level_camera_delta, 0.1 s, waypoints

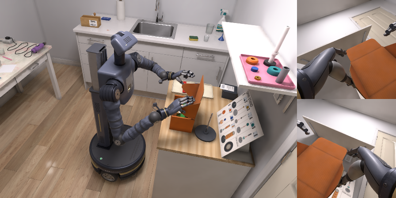R 292 821 943, 93 26 25, 25 -97 7, 96, tips 15 -13 123, 21 106 124, 4 106 125, -13 107 122, -28 104 102. L 340 820 1197, 78 26 -57, -21 97 15, 96, tips 15 13 123, 24 -106 124, 6 -106 125, -10 -40 66, -21 -39 59. Base. Camera 1079, 4 64 77, 100 -6 0

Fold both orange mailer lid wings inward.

R505491540499501501500t502501500 L490491462501499501500t501499500i499500500m500500500r500500500l500500500 B500500500
